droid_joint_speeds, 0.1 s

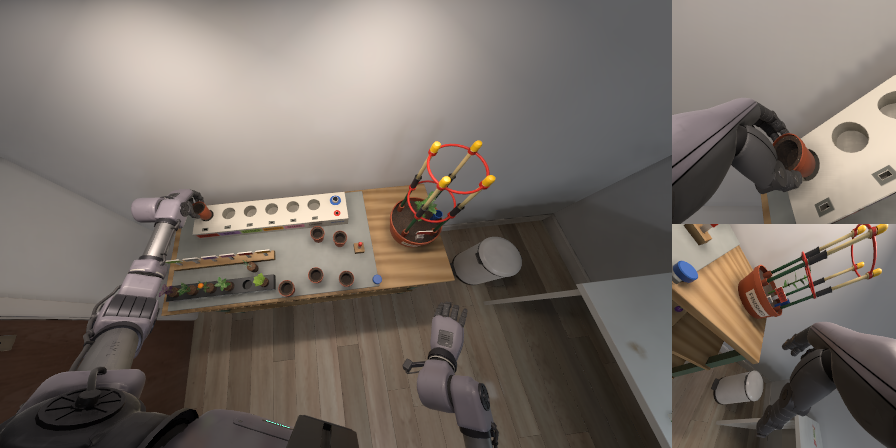R joints -43 22 133 150 47 -160, 281 -314 171, 24 -51 -83, 97 11 21, 96, tips 15 -12 123, 26 105 124, 5 106 125, -16 106 122, -40 102 103. L joints 10 41 64 37 -43 5, 485 635 139, 0 0 -100, -94 -34 -1, 51, tips 15 -14 124, 23 -79 126, 5 -80 125, -13 -74 122, -34 -74 109. Torso joints 674. Base. Camera 217 14 923, 38 9 -92, 23 -97 0

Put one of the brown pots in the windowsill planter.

[-0.01, 0.00, 0.00, -0.01, 0.00, 0.01, 0.00, 0.000, 0.000, 0.000, 0.000, 0.000, 0.000, 0.000, 0.000, 0.000, 0.000, 0.000, 0.000, 0.000, 0.000, 0.000, 0.12, -0.15, -0.36, 0.02, 0.21, -0.24, 0.62, 0.000, 0.000, 0.000, 0.000, 0.000, 0.000, 0.000, 0.000, 0.000, 0.000, 0.000, 0.000, 0.000, 0.000, 0.000, 0.000, 0.000, 0.000, 0.00]
